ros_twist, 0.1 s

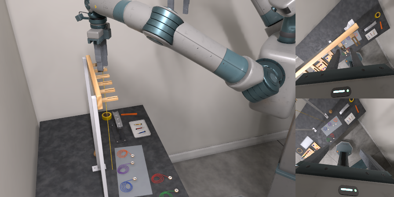R 521 57 821, 0 0 -100, 0 -100 0, 128. L 675 419 668, -1 1 -100, 36 -93 -1, 40. Camera -90 1198 1177, 48 -70 -53, -83 -56 0

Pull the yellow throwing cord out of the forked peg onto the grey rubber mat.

right_twist: {linear: {x: 0.000, y: 0.000, z: 0.000}, angular: {x: 0.00, y: 0.00, z: 0.00}}
right_gripper: {position: 0.128}
left_twist: {linear: {x: -0.009, y: -0.006, z: -0.008}, angular: {x: 0.00, y: 0.00, z: 0.00}}
left_gripper: {position: 0.040}
